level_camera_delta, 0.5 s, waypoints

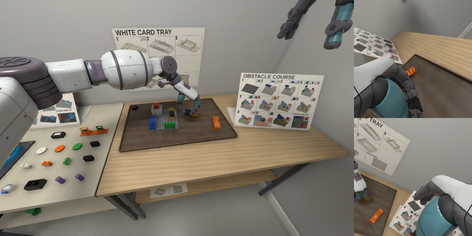R 310 37 346, 0 100 0, 3 0 100, 119, tips 21 -14 152, 30 130 154, 6 130 155. L 60 405 520, 1 100 0, -98 1 19, 26, tips 21 -35 153, 30 -81 154, 6 -82 154. Base. Head 2 41. Camera 504, 0 66 75, 100 0 0

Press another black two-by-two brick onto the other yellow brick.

R500500500t500500500 L421507585501475500485t503475492i499515495m500509497 B500500500
